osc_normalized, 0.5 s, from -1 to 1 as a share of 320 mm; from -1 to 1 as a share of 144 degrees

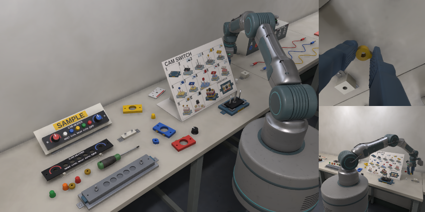R 711 -325 40, 6 -6 -100, 79 -61 8, 27. Base. Camera -496 857 956, 69 -41 -59, -51 -86 0

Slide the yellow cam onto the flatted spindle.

[-0.308, -0.139, 0.094, -0.001, -0.004, 0.079, 0.58, 0.000, 0.000, 0.000]
